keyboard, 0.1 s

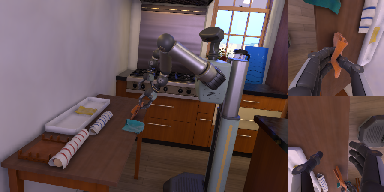R 43 409 1670, -20 98 -6, 97 19 -15, 70, tips 0 -45 145, 23 43 146, 0 43 146, -23 43 147. L 20 455 1391, -54 84 8, -83 -55 12, 1, tips 0 7 146, 23 -6 146, 0 -11 149, -23 -3 146. Base. Camera 545, 2 27 96, 100 -8 0

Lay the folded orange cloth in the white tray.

L> a4 r7 l1 x1
